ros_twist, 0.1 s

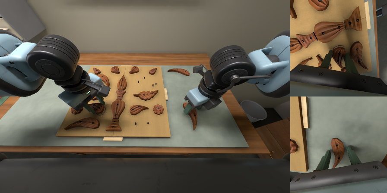R 404 -194 34, 0 0 -100, 38 -93 0, 50. L 403 186 57, 0 0 -100, -84 54 0, 38. Base. Head 0 55. Camera 219 0 386, 57 0 -82, 0 -100 0

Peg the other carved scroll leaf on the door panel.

right_twist: {linear: {x: -0.002, y: 0.001, z: -0.019}, angular: {x: 0.00, y: 0.00, z: 0.00}}
right_gripper: {position: 0.050}
left_twist: {linear: {x: -0.001, y: 0.002, z: -0.030}, angular: {x: 0.00, y: 0.00, z: 0.00}}
left_gripper: {position: 0.028}
cmd_vel: {linear: {x: 0.000, y: 0.000}, angular: {z: 0.00}}
head: {pan: 0.00, tilt: 0.00}
